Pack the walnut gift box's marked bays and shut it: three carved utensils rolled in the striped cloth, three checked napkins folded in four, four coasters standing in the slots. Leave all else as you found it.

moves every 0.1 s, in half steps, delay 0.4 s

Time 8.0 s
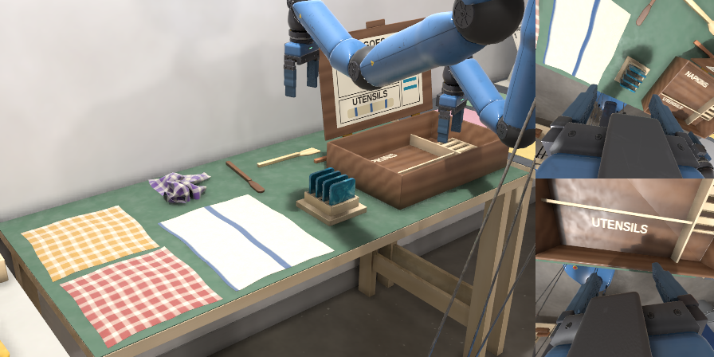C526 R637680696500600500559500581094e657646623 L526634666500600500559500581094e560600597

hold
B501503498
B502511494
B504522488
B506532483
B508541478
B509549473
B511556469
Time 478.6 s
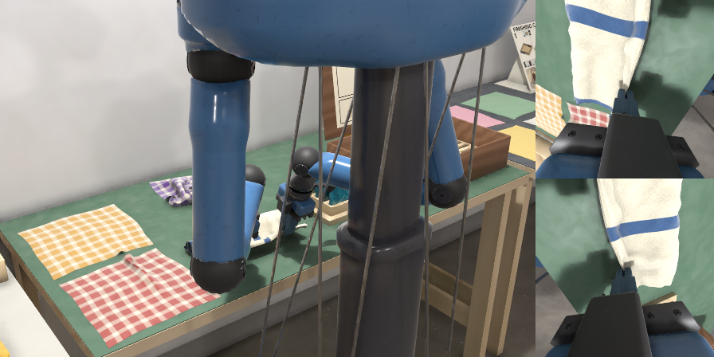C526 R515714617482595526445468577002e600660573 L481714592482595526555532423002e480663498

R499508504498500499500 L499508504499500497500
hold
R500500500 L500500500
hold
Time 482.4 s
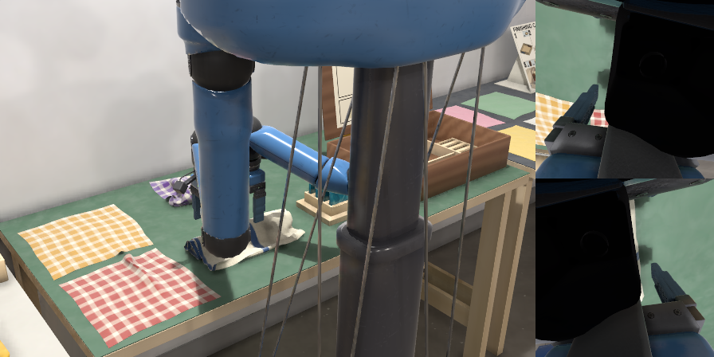C526 R489704627498600503442496581090e560665590 L466704610498600503558504418090e481665532

R500510500 L500508500
R498518499498500499500 L500516500499500497500
R498524499496500499500 L500524500497498497500
R498530499497500497500 L500532500
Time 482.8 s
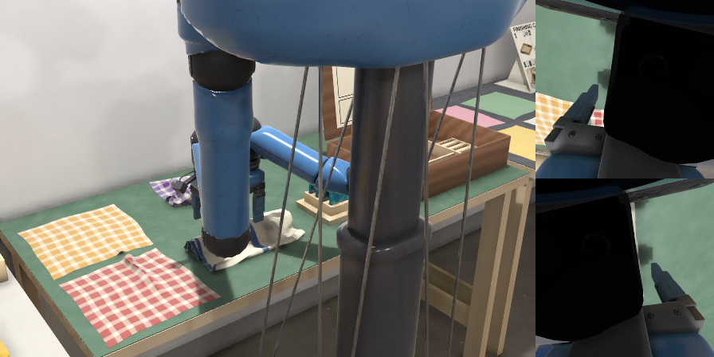C526 R489704627498600504442496581090e559665590 L466704610497600503558504418090e481665532

R498534499 L499536502499500497500
R498536499 L500536500
R500536500 L500534500
R502532501 L501532498
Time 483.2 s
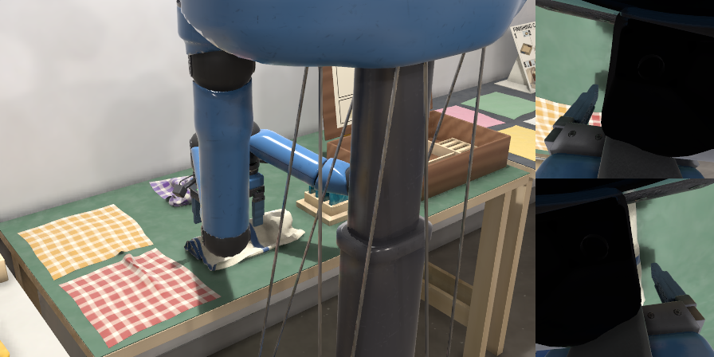C526 R489708627499600501442498581090e559665590 L466708610499600501558502419090e481665533

R502526501 L500526500
R501518498 L500518500
R500510500 L500510500
R500506500 L500506500
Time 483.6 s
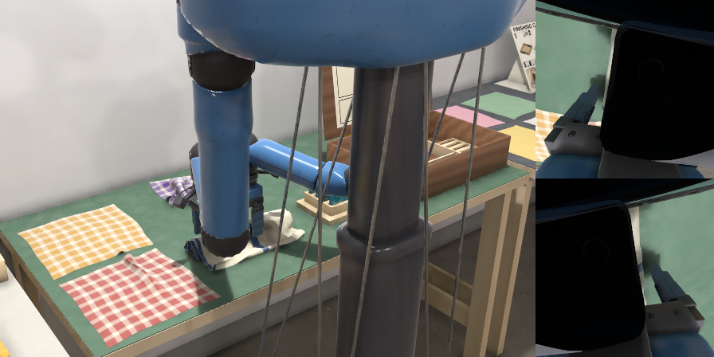C526 R488716627500600501442500581090e559665590 L466716610500600500558500419090e481665532

hold
hold
R500498500500500500496 L500498500500500500496
hold
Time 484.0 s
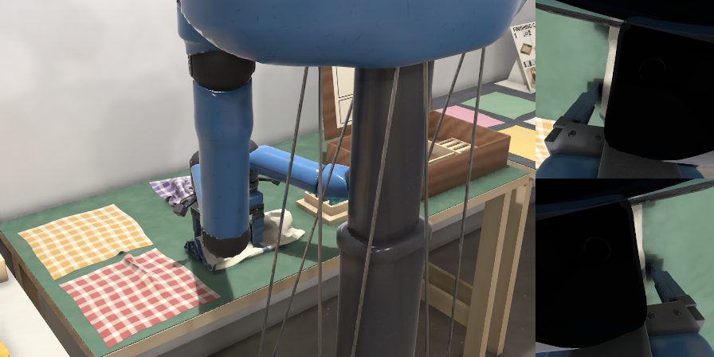C526 R489720627500600501442500581090e560665590 L466720610500600501558500419090e481665532

hold
hold
R500500500500500500495 L500500500500500500496
L500500500500500500496
R500500500500500500496 L500500500500500500496
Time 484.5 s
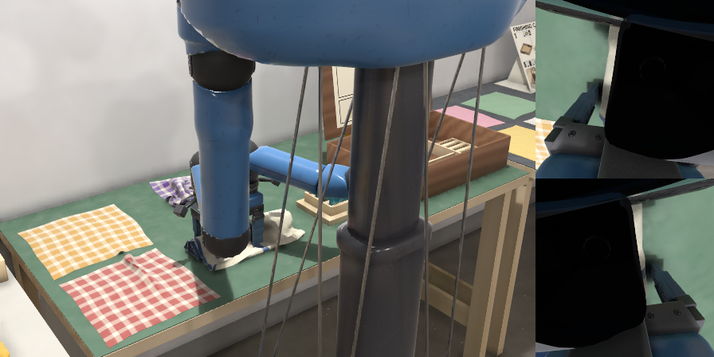C526 R489721627500600501442500581090e560665590 L466721610500600501558500419090e481665532

L500500500500500500496
R500498500500500500497 L500498500500500500496
L500498500500500500496
hold
